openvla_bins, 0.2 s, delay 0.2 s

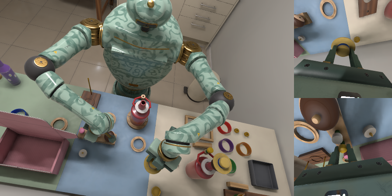R -274 164 797, -49 33 81, -28 82 -50, 23. L 29 252 641, -29 59 75, 79 59 -16, 39. Base. Camera 1678, 18 -48 -86

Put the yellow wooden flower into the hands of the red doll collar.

130 121 117 128 128 128 0 128 128 128 128 128 128 67 128 128 128
